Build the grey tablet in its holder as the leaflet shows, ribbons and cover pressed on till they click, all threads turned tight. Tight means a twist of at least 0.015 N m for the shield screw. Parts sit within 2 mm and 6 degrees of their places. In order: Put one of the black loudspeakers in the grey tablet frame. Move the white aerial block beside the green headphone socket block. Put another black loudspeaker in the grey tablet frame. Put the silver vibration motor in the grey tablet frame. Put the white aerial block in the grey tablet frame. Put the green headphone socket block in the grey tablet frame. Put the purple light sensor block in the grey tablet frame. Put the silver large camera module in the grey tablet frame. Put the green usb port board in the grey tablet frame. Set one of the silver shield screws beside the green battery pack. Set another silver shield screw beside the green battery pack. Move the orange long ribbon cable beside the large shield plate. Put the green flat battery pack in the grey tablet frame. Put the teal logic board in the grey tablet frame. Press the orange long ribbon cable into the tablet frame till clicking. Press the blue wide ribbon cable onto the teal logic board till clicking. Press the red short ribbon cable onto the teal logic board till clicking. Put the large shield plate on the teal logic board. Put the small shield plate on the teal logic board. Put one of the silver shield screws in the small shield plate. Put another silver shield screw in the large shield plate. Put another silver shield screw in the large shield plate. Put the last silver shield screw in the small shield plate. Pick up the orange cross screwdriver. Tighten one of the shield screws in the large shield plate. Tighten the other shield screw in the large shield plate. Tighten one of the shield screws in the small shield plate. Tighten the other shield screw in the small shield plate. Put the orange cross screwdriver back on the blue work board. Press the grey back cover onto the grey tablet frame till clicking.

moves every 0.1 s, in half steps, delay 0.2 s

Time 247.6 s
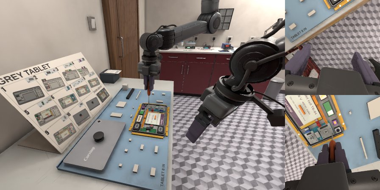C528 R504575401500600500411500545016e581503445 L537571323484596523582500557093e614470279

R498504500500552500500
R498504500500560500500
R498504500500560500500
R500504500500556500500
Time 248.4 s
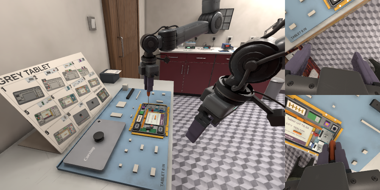C528 R503576401500600500461500592016e581503441 L537571323484596523582500557093e614470279

R500504500500598500500
R500504500498596500500
R502504498498596502500
R502504498500598502500
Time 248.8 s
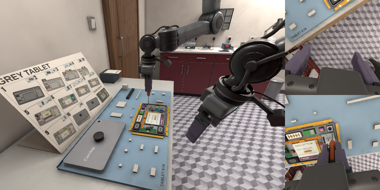C528 R503576401500600500531499595016e579504436 L537571323484596523582500557093e614470279

R500504498500598500500
R500504498498598500500
R500504498498596500500e506490433
R502504500500596500500e503494462
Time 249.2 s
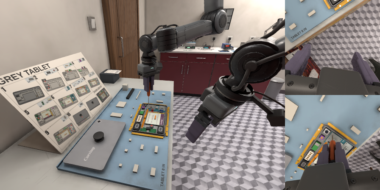C528 R503576401500600500588500548016e578503427 L537571323484596523582500557093e614470279

R502504500500598500500e504496482
R500504500500598500500e505496493
R500504500500594500500e506498495
R500504500500582500500e505498491
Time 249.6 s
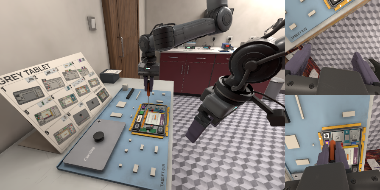C528 R503576401500600500597500476016e578502418 L537571323484596523582500557093e614470279

R500504500500564500500e505500493
R502504500500536502500
R500504500500512502500
R500504500
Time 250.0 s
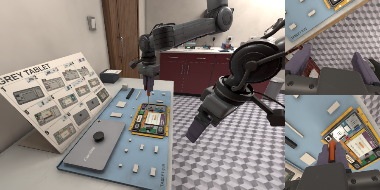C528 R503576401500600500570500428016e578502417 L537571323484596523582500557093e614470279

hold
R500502500500496500500e499502508
R500496500500480500500e496506526
R500490500500458500500
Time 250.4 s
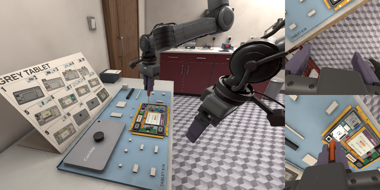C528 R503576400500600500568500426016e579502416 L537571323484596523582500557093e614470279

R498492500500426500500
R498498502500402500500
R500500502500392500500
R500498500498392500500
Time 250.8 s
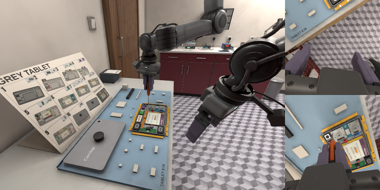C528 R503575400500600501592500461016e578503425 L537571323484596523582500557093e614470279

R500498500498392500500
R500500500500392500500
R500502500500390500500
R498500498500392500500
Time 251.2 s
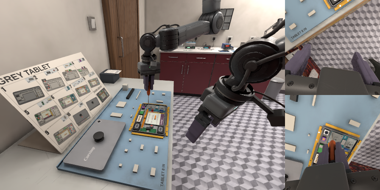C528 R503575401500600500591500542016e580504436 L537571323484596523582500557093e614470279

R500500500500392498500
R500500500500392498500
R502500500498392500500
R500500500498392500500
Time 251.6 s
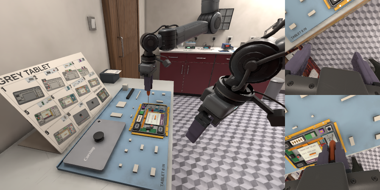C528 R503575401500600501530499596016e580503442 L537571323484596523582500557093e614470279

R500500500500390500500
R498498500500390500500
R500500500500392500500
R502500498500392500500
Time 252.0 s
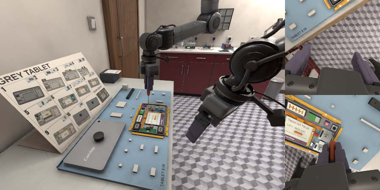C528 R503575401500600500448500586016e581503445 L537571323484596523582500557093e614470279

R500500500500392498500
R500500500500392498500
R500500498500392500500
R500500500500392500500
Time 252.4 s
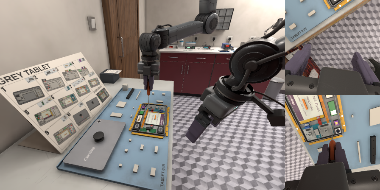C528 R503575401500600500402500520016e579503446 L537571323484596523582500557093e614470279

R500500500500390498500
R500500500500398498500
R500500498498438500500
R500500500498480500500
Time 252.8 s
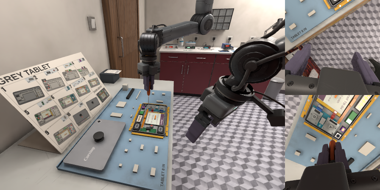C528 R503575401500600500420500441016e573504448 L537571323484596523582500557093e614470279

hold
hold
R502504500502492500500
R502508500502488500500
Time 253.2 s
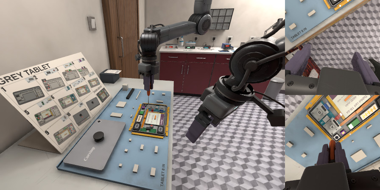C528 R503575400500600500432500427016e571504448 L537571323484596523582500557093e614470279

R500508500500508500500
R500506500498538500500
R502504498500566500500
R502504498500586500500
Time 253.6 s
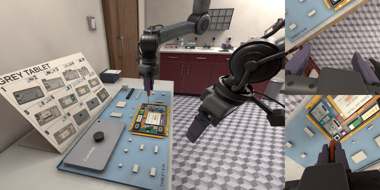C528 R504576401500600500430500429016e570504450 L537571323484596523582500557093e614470279

R502504498498594500500
R500504500498596500500
R500504500500596500500
R500504500500598500500
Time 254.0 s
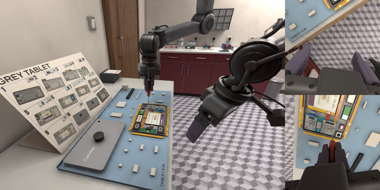C528 R504576401500600500401500485016e575503448 L537571323484596523582500557093e614470279

R500504500498598500500
R500504500498596500500
R500504500498596500500
R500504498498596500500
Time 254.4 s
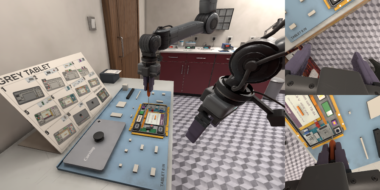C528 R504576401500600500416500555016e579503446 L537571323484596523582500557093e614470279

R500504498500596500500
R502504498500598500500
R502504500498598500500
R502504500498596500500
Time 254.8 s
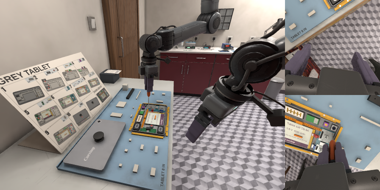C528 R503576400500600501474500597016e581503444 L537571323484596523582500557093e614470279

R500504500500596500500
R500504500500596500500
R500504500500596500500
R500504500500596500500
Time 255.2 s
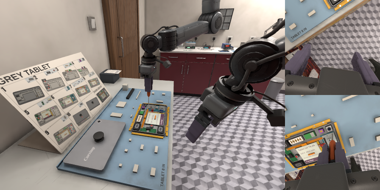C528 R503576401500600500545500589016e581503441 L537571323484596523582500557093e614470279

R502504500500596500500
R502504500498598502500
R502504500498596502500
R500504498500596500500
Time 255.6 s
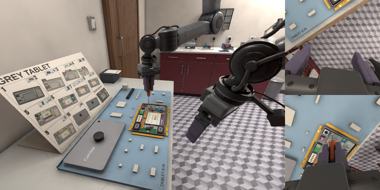C528 R503576401500600500593500537016e580504436 L537571323484596523582500557093e614470279

R500504498500598500500
R500504498498594500500
R502504500498582500500e505490439
R502504500500566500500e505494469
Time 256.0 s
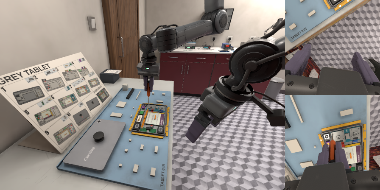C528 R503576401500600500594500466016e579503426 L537571323484596523582500557093e614470279

R502504500500538500500
hold
R502504500500502500500
hold
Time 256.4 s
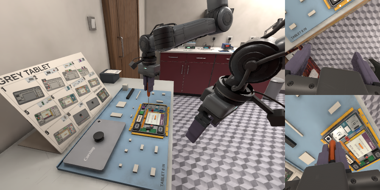C528 R503576401500600500574500432016e579502418 L537571323484596523582500557093e614470279

R502502500500498500500
R502496500500480500500
R500490500500458500500
R498490500500430500500e494510563
R498496500500404500500e502506566
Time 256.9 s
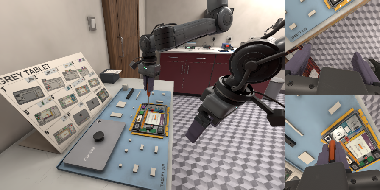C528 R504576400500600500578500437016e579502419 L537571323484596523582500557093e614470279

R502500502500392498500
R500500500498390498500
R498500500498392500500
R500500498498392500500
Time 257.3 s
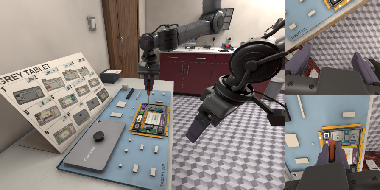C528 R504575401500600501600500499016e578504433 L537571323484596523582500557093e614470279

R500500500500392500500
R500498500500392500500
R500500500498392500500
R502500500498392500500
